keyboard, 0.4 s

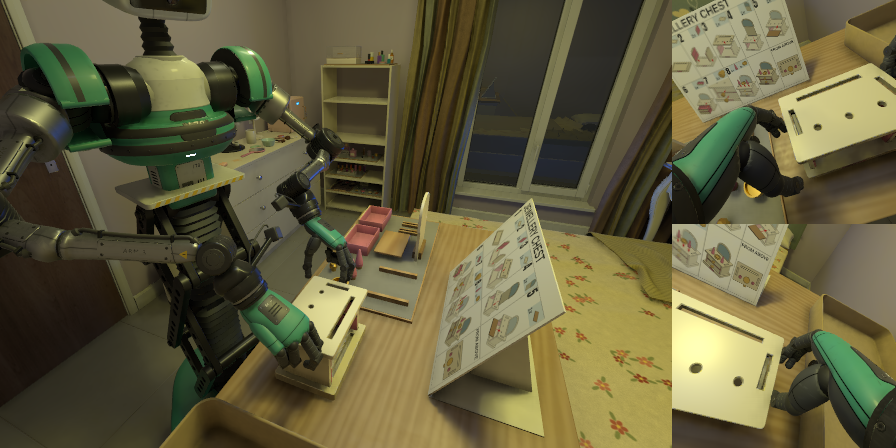R -72 456 398, 5 99 16, 85 4 -52, 40, tips 15 19 125, 24 74 126, 6 74 125, -10 40 66, -22 39 60. L -29 456 609, -11 95 -29, -95 -1 32, 68, tips 14 -5 124, 24 -88 125, 6 -88 125, -10 -40 66, -22 -39 59. Base. Camera 575, 0 46 89, 100 1 0

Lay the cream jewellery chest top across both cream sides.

R> f8 L> f8 x1
